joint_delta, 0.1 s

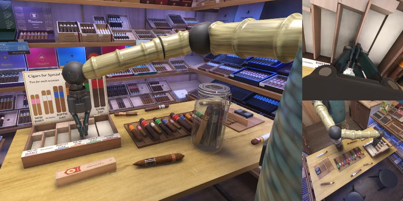R joints 89 22 75 81 92 75 -102, 830 1 807, -1 0 -100, -31 -95 0, 4. Torso joints 631. Base. Camera 156 228 1189, 70 -62 -36, -66 -76 1

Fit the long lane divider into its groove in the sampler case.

R497499498499498497500496 B500500500
